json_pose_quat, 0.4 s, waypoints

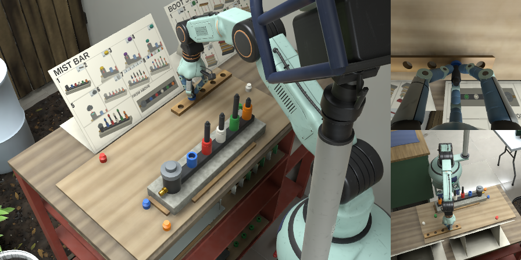R 603 -161 58, -1 0 -100, 50 87 0, 12, tips 0 -14 146, 13 7 146, -12 6 146. Base. Camera -176 682 1082, 46 -51 -73, -74 -67 0
{"arm": {"position": [0.603, -0.161, 0.058], "rotation": [0.002, -0.257, -0.966, 0.001], "gripper": 0.012, "thumb": [0.000, -0.014, 0.146], "index": [0.013, 0.007, 0.146], "middle": [-0.012, 0.006, 0.146]}, "base": [0.000, 0.000, 0.000]}

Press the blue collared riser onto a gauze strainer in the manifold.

{"arm": {"position": [0.589, -0.146, 0.116], "gripper": 0.000, "thumb": [0.000, -0.004, 0.142], "index": [0.001, 0.000, 0.139], "middle": [0.000, 0.001, 0.140]}}
